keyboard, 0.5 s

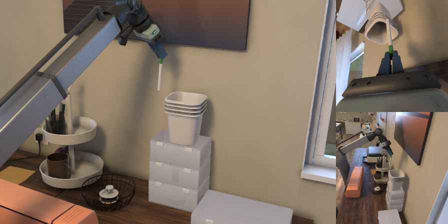R -17 258 1409, 49 79 36, -57 -2 82, 10. Camera 1628, 1 32 95, 100 -3 0

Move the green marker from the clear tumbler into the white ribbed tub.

> d31 r5 s4 k1 x10
